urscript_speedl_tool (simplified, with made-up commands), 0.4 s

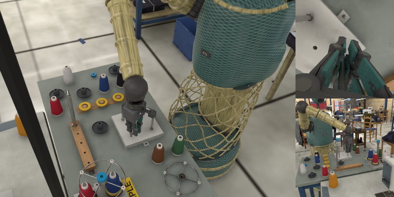R -6 898 708, 0 100 0, -59 0 -81, 8. Base. Camera 980, 4 71 70, 100 -6 0

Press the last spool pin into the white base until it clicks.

speedl(in_tool([0.001, 0.000, 0.046, 0.00, 0.00, 0.00]), a=5)
rq_move(255)
set_base([0.000, 0.000, 0.000])
